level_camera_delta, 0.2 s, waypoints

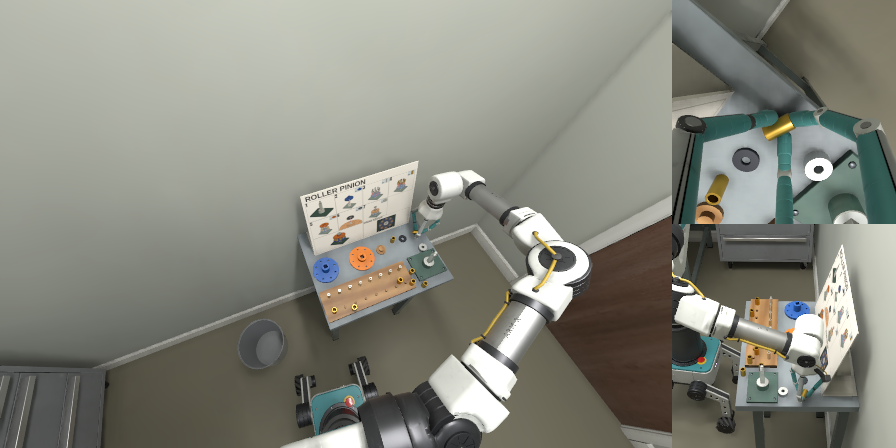R 333 906 506, 0 100 0, 53 0 -85, 13, tips 0 -14 199, 9 5 198, -12 7 199. Base. Camera 1723, 0 86 52, 100 0 0

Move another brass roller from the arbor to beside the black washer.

R502505499500500500487t499509497i499499500m509490495 B500500500
